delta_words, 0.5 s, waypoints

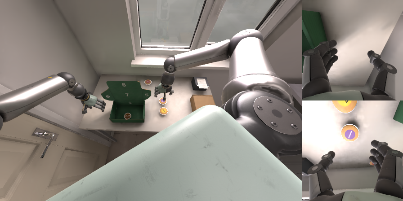R 96 641 465, 0 97 24, -100 -1 3, 93, tips 0 -57 145, 23 54 147, 0 54 147, -23 54 147. L -404 664 354, 1 100 6, -100 1 4, 79, tips 0 49 145, 23 -48 146, 0 -47 147, -23 -47 147. Base. Head -30 58. Camera 758, 0 85 53, 100 0 0

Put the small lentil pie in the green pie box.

R left 98 up 1 away 168 tipaway 0 close 1t500500500i500500500m500500500r500500500 L right 0 open 1t500500500i500500500m500500500r500500500 B500500500
